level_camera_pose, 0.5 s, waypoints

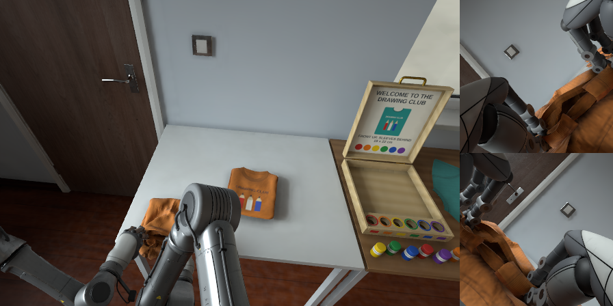R -126 836 413, 6 74 67, -14 -66 74, 0, tips 17 42 135, 26 56 136, 10 56 138, -11 51 132. L -270 835 428, 7 74 67, -27 66 -70, 0, tips 17 -42 135, 26 -55 136, 8 -56 136, -12 -51 131. Base. Camera 863, 3 70 72, 100 -4 0
R468709353506574567486434574000t500500500i500500500m500500500r500500500 L432709357507574567473566430000t500500500i500500500m500500500r500500500 B500500500

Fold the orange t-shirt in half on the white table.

R469709358506574567486434574000t505535484i494479491m496485492r500501500 L433709361506575566472565429000t503468485i494520491m498510495
